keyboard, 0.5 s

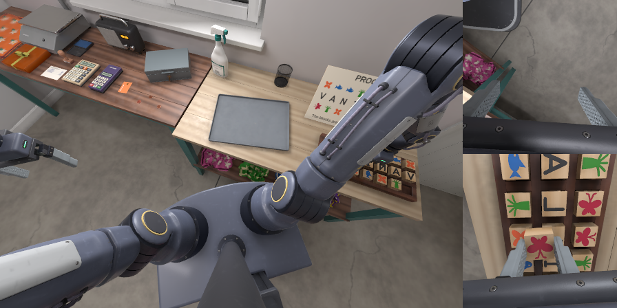R 518 624 260, -1 100 0, 30 0 95, 36. L -478 415 146, 0 100 0, -97 0 -25, 110. Base. Head -14 66. Camera 709, 0 91 41, 100 0 0

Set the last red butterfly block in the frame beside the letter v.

R> d123 s69 e2 x7
